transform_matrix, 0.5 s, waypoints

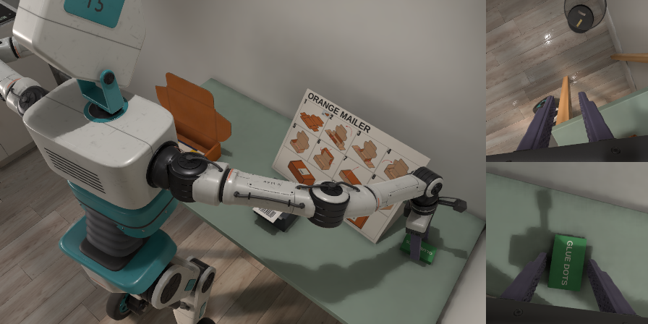R 375 -780 26, -2 -26 -97, -100 7 0, 69. L 345 374 118, 0 0 -100, 90 -44 0, 40. Base. Camera -376 -634 1062, 56 33 -76, 50 -86 -1
right matrix: -0.065 -0.998 -0.022 0.375 -0.964 0.069 -0.256 -0.780 0.257 0.004 -0.966 0.026; gripper: 0.069
left matrix: 0.438 0.899 0.000 0.345 0.899 -0.438 0.002 0.374 0.002 -0.001 -1.000 0.118; gripper: 0.040
base: 0.000 0.000 0.000

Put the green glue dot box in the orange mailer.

right matrix: -0.061 -0.998 -0.019 0.375 -0.964 0.064 -0.257 -0.781 0.258 0.002 -0.966 0.015
